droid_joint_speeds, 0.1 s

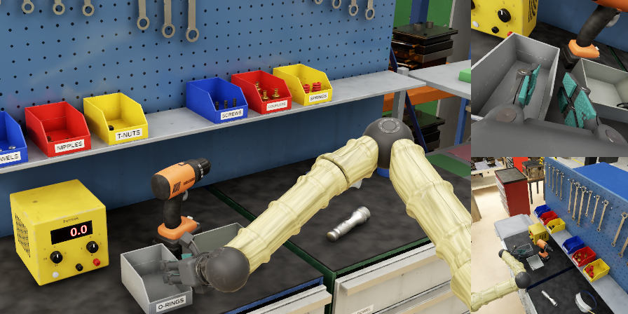R joints 130 57 43 123 41 89 113, 751 -443 58, 62 -63 -47, -71 -70 0, 45. Torso joints 611. Camera 383 798 877, 18 -90 -39, -98 -20 2

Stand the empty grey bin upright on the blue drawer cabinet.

[0.15, -0.01, 0.07, 0.15, 0.16, 0.16, -0.02, 0.60, 0.000]
